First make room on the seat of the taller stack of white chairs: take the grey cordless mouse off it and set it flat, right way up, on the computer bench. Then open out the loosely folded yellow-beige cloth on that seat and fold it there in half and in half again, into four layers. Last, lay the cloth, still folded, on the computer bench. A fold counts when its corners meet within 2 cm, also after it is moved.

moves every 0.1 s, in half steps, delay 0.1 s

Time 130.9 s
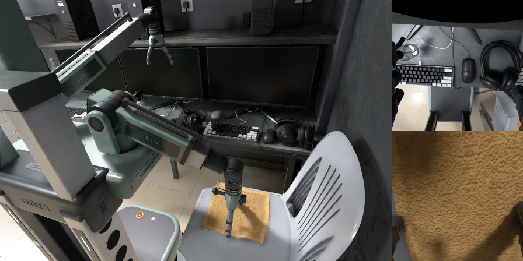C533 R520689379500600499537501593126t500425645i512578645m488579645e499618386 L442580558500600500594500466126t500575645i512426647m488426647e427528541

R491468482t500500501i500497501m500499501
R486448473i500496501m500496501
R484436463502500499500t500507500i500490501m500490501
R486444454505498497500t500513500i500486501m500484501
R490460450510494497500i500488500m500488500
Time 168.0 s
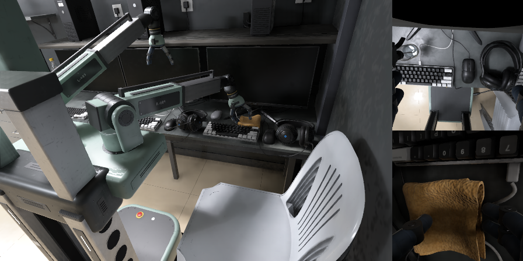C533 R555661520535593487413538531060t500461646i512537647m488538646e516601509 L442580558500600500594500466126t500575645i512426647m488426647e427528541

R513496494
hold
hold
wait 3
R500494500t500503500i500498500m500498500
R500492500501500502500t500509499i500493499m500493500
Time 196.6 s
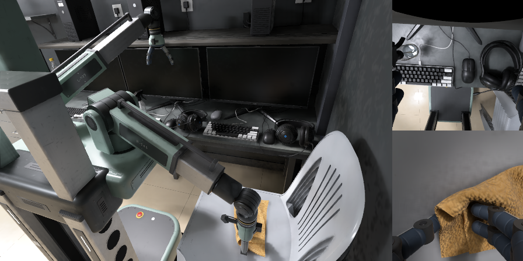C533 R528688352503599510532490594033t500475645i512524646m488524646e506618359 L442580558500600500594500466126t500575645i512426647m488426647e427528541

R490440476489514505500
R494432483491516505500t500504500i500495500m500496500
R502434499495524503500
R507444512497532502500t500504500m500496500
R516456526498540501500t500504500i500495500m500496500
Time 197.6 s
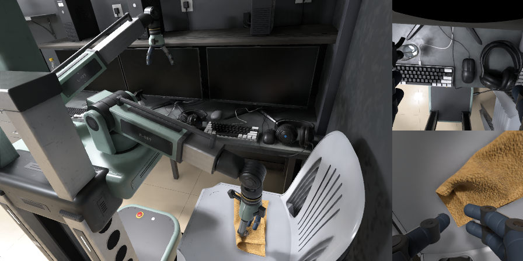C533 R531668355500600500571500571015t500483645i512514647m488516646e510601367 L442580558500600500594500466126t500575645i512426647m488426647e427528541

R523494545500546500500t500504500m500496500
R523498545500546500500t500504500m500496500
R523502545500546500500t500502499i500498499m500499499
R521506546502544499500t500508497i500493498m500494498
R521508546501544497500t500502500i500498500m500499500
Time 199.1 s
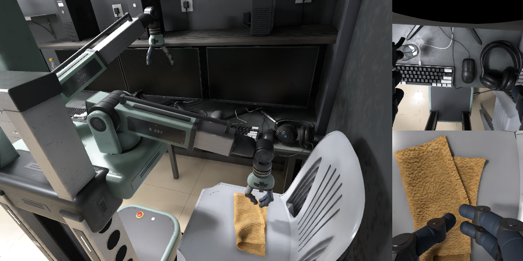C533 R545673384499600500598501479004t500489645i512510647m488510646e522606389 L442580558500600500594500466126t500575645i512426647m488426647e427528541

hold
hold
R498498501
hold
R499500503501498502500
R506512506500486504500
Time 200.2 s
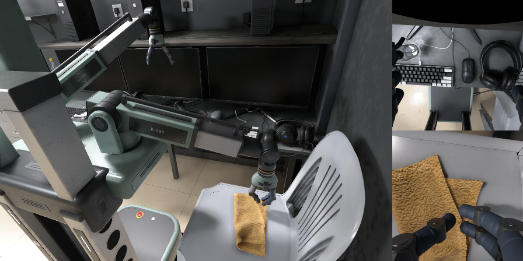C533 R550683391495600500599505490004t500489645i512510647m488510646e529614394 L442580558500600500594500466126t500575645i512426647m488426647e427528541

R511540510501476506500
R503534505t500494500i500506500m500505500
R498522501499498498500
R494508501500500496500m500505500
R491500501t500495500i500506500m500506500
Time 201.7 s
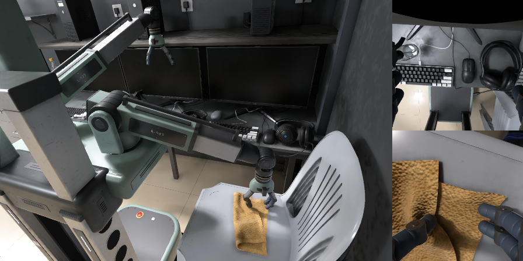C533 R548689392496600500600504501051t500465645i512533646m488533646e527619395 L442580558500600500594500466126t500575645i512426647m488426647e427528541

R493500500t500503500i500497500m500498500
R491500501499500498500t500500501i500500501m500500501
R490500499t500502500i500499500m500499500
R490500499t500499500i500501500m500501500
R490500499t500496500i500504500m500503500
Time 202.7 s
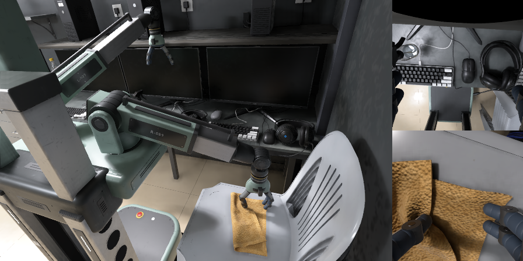C533 R544689392498600500600502501064t500459646i512539647m488539647e523619395 L442580558500600500594500466126t500575645i512426647m488426647e427528541

R493500500t500490499i500511500m500511500
R493500500t500491499i500511499m500511499
R493500500t500494500i500511499m500511499
R491500501t500499500i500509499m500509499
R491500501t500499501i500509500m500509500
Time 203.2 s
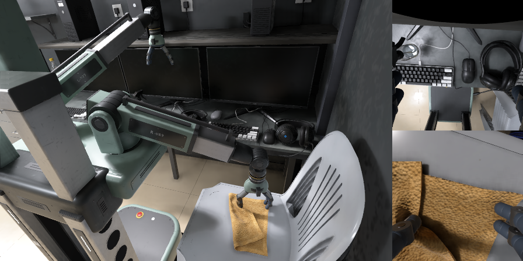C533 R543689392498600500600502501090t500447645i512553646m488553646e521619395 L442580558500600500594500466126t500575645i512426647m488426647e427528541

R491500501500500500500i500506500m500506500
R491500501t500496500i500506500m500506500
R491500501t500496500i500503500m500503500
R491500501t500493500i500504500m500505500
R491498501t500493500m500503500
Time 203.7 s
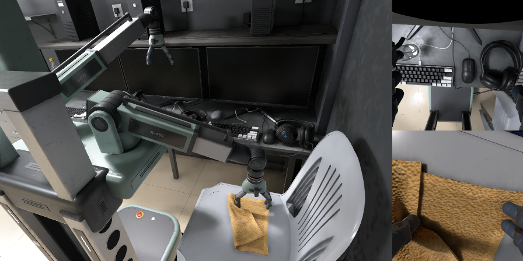C533 R541689392498600500600502501101t500444646i512562646m488562646e519619396 L442580558500600500594500466126t500575645i512426647m488426647e427528541

R491498501t500491499i500504500m500504500
R491500501t500492499
R491500501t500491499i500504500m500504500
R491498501
R491498501t500493499i500504500m500504500
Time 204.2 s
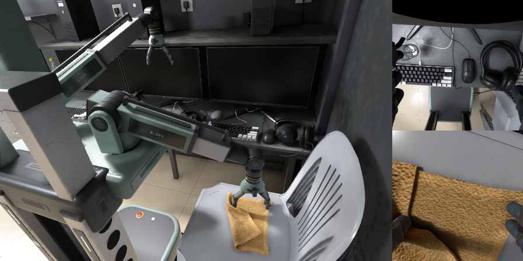C533 R539689392498600500600502501119t500432645i512567646m488567646e517619396 L442580558500600500594500466126t500575645i512426647m488426647e427528541

R493498500t500499500
R493498500t500502501
R491498501i500500501m500500501
Rt500503501i500499501m500499501
R494498501t500506502i500494502m500494502
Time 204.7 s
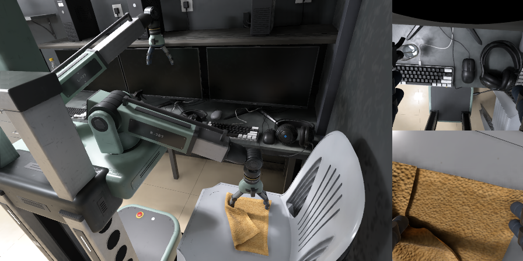C533 R538689392498600500600502501122t500432645i512570646m488571646e516618395 L442580558500600500594500466126t500575645i512426647m488426647e427528541

Rt500511502i500490502m500490502
Rt500517503i500485503m500485503
Rt500517502i500485503m500485503
R500502500500500500500t500510501i500490502m500491502
Rt500501500i500497500m500497500
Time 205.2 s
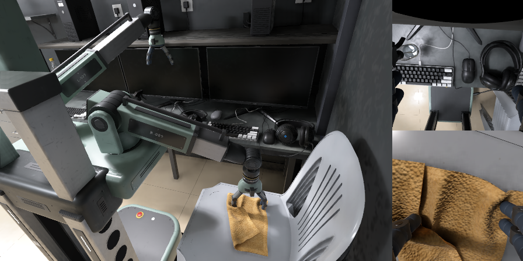C533 R537689392498600500600502501090t500449648i512556649m488557649e516618396 L442580558500600500594500466126t500575645i512426647m488426647e427528541

R498504501t500496499i500501499m500501499
Rt500495499i500502499
Rt500496499i500501499m500501499
Rt500498499i500500499m500500499
Rt500499499
Rt500499499m500500499
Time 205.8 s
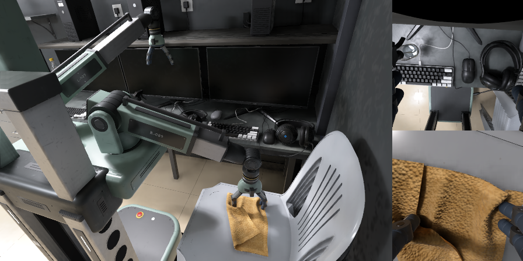C533 R537689392498600500600502501096t500444647i512557648m488558648e515618396 L442580558500600500594500466126t500575645i512426647m488426647e427528541

R500488500
R500468500t500499499
R502452499t500506500i500495500m500494500
R500448496t500517500i500487501m500487501
R502454492t500527498i500479500m500479500
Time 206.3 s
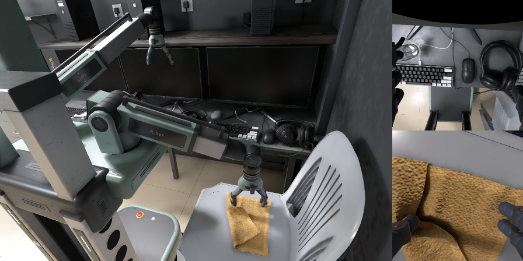C533 R538683392498600500600502501087t500449646i512553647m488553647e515613395 L442580558500600500594500466126t500575645i512426647m488426647e427528541

R502462487t500499499i500498499m500497499
R503466486t500491499i500498499m500497499
R504470484t500488500i500496499m500495499
R505476481t500498500i500496500m500495500
R505482478t500505500i500495500m500495500
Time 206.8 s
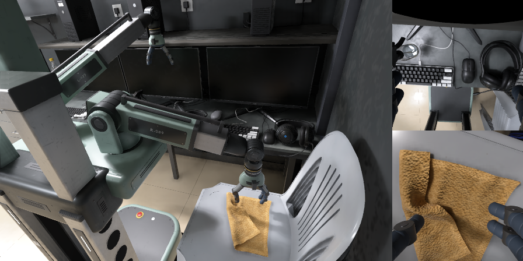C533 R538676389498600500600502501075t500451645i512543647m488542646e516608393 L442580558500600500594500466126t500575645i512426647m488426647e427528541

R505488478t500506500i500495500m500495500
R506490480t500505500m500495500
Rt500505500i500495500m500495500
Rt500505500i500495500m500495500
Rt500505500i500495500m500495500
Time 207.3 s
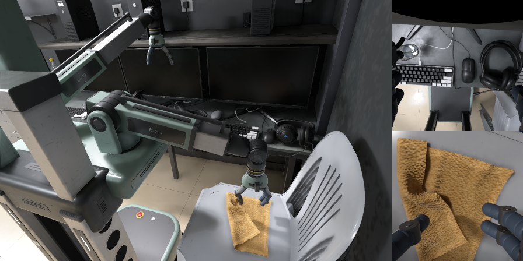C533 R540674385498600500600502501060t500459646i512536647m488535647e517606390 L442580558500600500594500466126t500575645i512426647m488426647e427528541

Rt500505500i500495500m500495500
Rt500505500i500495500m500495500
Rt500505500i500495500m500495500
Rt500505500i500494500m500495500
Rt500505500i500494500m500495500
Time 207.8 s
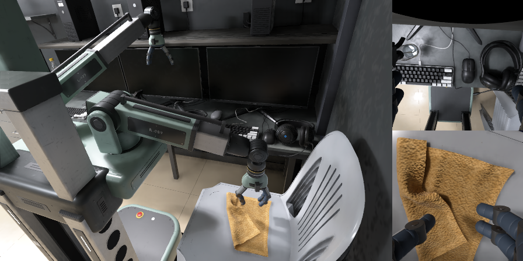C533 R540674385498600500600502501046t500466646i512529647m488528647e517606390 L442580558500600500594500466126t500575645i512426647m488426647e427528541

Rt500505500i500494500m500495500
Rt500505500i500494500m500495500
Rt500505500i500494500m500495500
Rt500505500i500494500m500495500
Rt500505500i500494500m500495500
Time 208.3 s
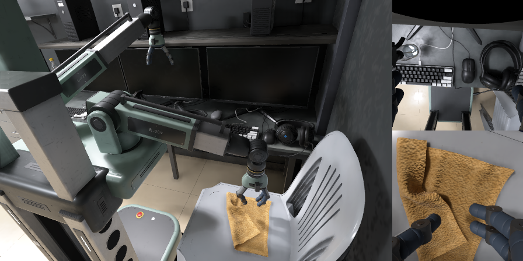C533 R540674385498600500600502501032t500472646i512521647m488521647e517606390 L442580558500600500594500466126t500575645i512426647m488426647e427528541

Rt500505500i500494500m500495500
Rt500505500i500494500m500495500
Rt500505500i500494500m500495500
Rt500505500i500495500m500495500
Rt500505500m500495500
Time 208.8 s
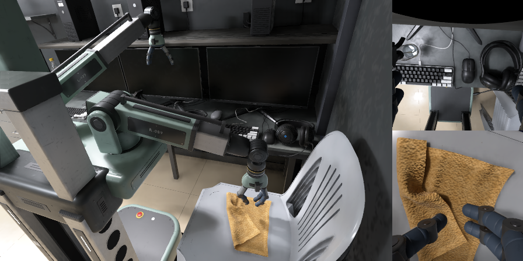C533 R540674385498600500600502501017t500480646i512513647m488515647e517606390 L442580558500600500594500466126t500575645i512426647m488426647e427528541

Rt500505500
Rt500505500
Rt500505500
Rt500505498i500495498m500496498
R501504490t500501500i500499500m500499500
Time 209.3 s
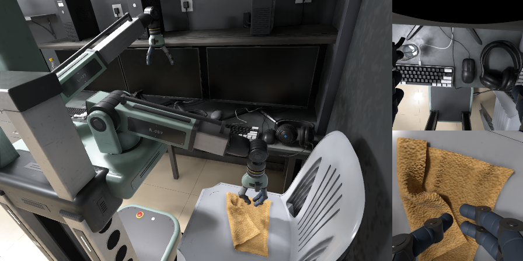C533 R540674385498600500600502501006t500487645i512510647m488510646e517606390 L442580558500600500594500466126t500575645i512426647m488426647e427528541

R506516475501498502500t500506497i500495498m500495498
R511526460499496503500t500510496i500492497m500492497
R514532454499494503500t500499500i500501500m500501500
R513532452499494503500t500497502i500504501m500504501
R513532452t500495503m500505502
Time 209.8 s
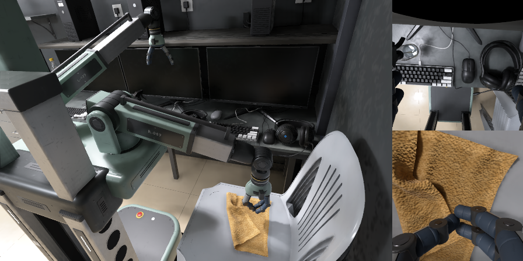C533 R542679378496600500600504503000t500492643i512505645m488506645e520610385 L442580558500600500594500466126t500575645i512426647m488426647e427528541

R510532459501496502500
R507534470
R504536484
R502534492t500499500i500502500m500502500
R499524498t500495500i500506500m500506500
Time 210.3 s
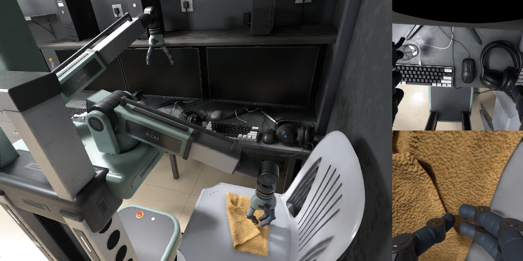C533 R544688371495600500600505505004t500489645i512510646m488510646e524618378 L442580558500600500594500466126t500575645i512426647m488426647e427528541

R496512500498500501500t500497500i500503500m500503500
R491504501t500493500i500507500m500507500
R491500501t500495501i500503501m500504501
R491500501t500489501i500510501m500511501
R491500501t500492500i500506501m500508501
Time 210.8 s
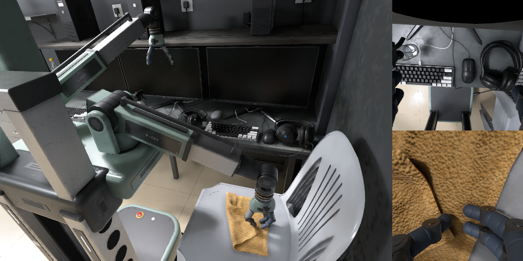C533 R543689371495600500600505505014t500484645i512515646m488514646e524619378 L442580558500600500594500466126t500575645i512426647m488426647e427528541

R491500501t500487500i500513501m500514501
R491500501t500492500i500509501m500510501
R491500501499500498500t500488500i500515501m500515501
R491500501t500495500i500513500m500513500
R493502500i500514500m500514500
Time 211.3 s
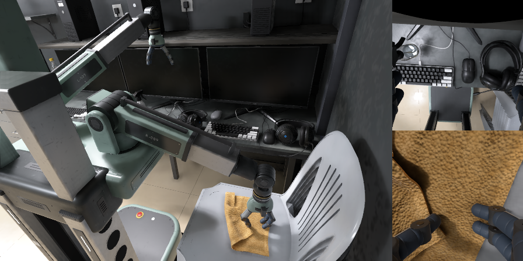C533 R541689370496600500600504505041t500469645i512527646m488527646e522619378 L442580558500600500594500466126t500575645i512426647m488426647e427528541

R493502500t500499500i500513500m500513500
R493500500i500510500
R491500501t500501500i500510500m500510500
R491500501t500501500i500503500m500503500
R491500501t500494500i500498501m500497501
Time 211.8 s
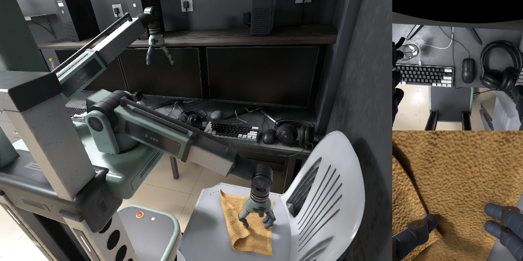C533 R539689370496600499600504505056t500468645i512541646m488542646e519619378 L442580558500600500594500466126t500575645i512426647m488426647e427528541

R491500501i500495501m500495501
R491500501m500495501
R491502501t500495500i500499501m500498501
R491502501t500498501i500500501m500499501
R489502502t500495501i500505501m500504501
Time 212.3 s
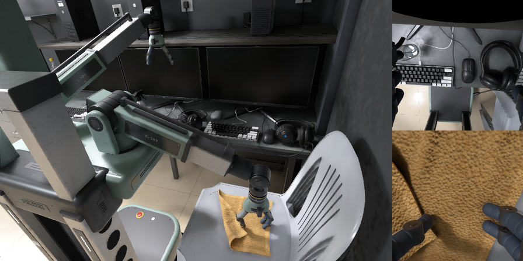C533 R538689370496600499600504505060t500461645i512538647m488538647e518619378 L442580558500600500594500466126t500575645i512426647m488426647e427528541

R489502502t500499500i500502500m500501500
R489502502501500502500t500494500i500508500m500508500
R491502501i500507500m500507500
R491502501i500507500m500507500
R491502501m500506500
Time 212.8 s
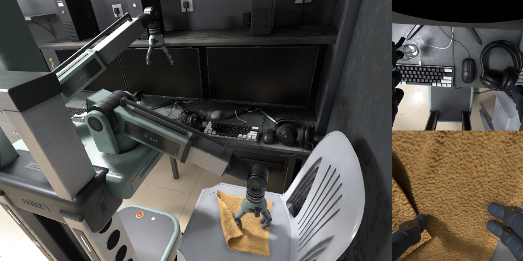C533 R536689370497600500600503505072t500455646i512545647m488544647e516619378 L442580558500600500594500466126t500575645i512426647m488426647e427528541

R487500501499500498500i500504500
R482496501501500495500
R474496499500500493500i500501500m500501500
R467494499500500493500t500503500i500497500m500497500
R460494499t500509499i500492500m500492500
